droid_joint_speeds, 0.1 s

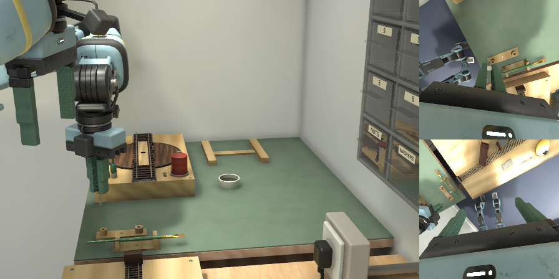R joints 135 25 -67 102 -69 115 -95, 422 -95 1118, 0 0 -100, 0 -100 0, 110. L joints 135 51 -105 134 95 -82 -29, 374 197 900, 0 0 -100, 94 -34 0, 11. Torso joints 365. Base. Camera 722 -743 1316, -13 94 -31, 99 13 0

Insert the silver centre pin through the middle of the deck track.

[-0.02, 0.00, -0.01, 0.00, -0.02, -0.01, 0.00, 0.00, 0.30, 0.54, 0.21, -0.04, 0.40, -0.41, -1.23, 0.92, 0.007, 0.000, 0.000, 0.00]
